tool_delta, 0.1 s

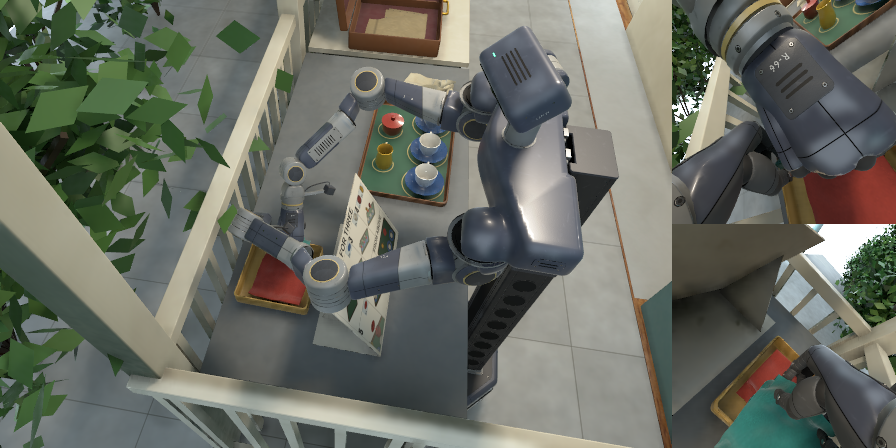R -112 1154 724, -2 100 3, -4 3 -100, 0, tips 16 40 123, 17 55 124, 7 45 63, -10 43 56, -22 42 51. L -207 1153 743, -3 99 -10, -5 -10 -99, 0, tips 16 -38 123, 17 -54 124, 7 -45 63, -10 -43 56, -22 -42 51. Base. Camera 1270, 0 82 57, 100 0 0

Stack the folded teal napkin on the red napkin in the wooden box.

R499506503500500500501t500505498i501496499m500500500r500500500l500500500 L498505504t501494498i501506498m500500500r500500500l500500500 B500500500
